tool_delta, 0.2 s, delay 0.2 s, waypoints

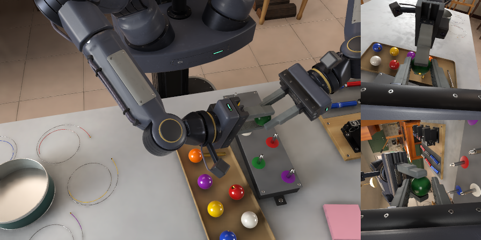R 172 502 383, 91 23 35, -24 97 -3, 38. L 176 500 385, -83 42 -36, -43 -8 90, 33. Camera 664, 0 80 60, 100 0 0

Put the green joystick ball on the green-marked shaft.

R500500500500500501462 L500500500500500500512
